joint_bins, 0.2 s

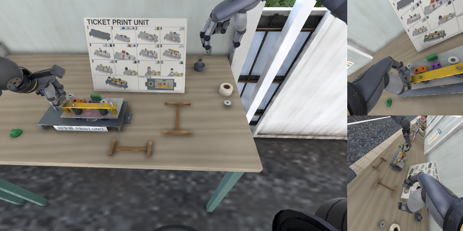R joints 103 58 -78 91 118 -82 -33, 518 -258 1143, 0 0 -100, 34 94 0, 45, tips 15 17 124, 23 76 125, 7 76 125, -10 41 66, -21 39 60. L joints 75 53 -73 99 53 -71 49, 619 259 968, 3 3 -100, -100 -3 -3, 22, tips 15 -28 124, 24 -64 125, 7 -65 126, -10 -43 56, -22 -42 51. Torso joints 669. Base. Head -14 50. Camera 120 -28 1378, 63 -15 -77, -24 -97 -1

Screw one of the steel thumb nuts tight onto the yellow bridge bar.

128 128 128 127 128 128 128 119 128 128 128 128 128 128 128 128 128 128 128 128 128 128 128 128 127 130 118 134 131 120 17 128 131 129 128 126 128 127 126 129 128 128 128 128 128 128 128 128 128 128 128 128
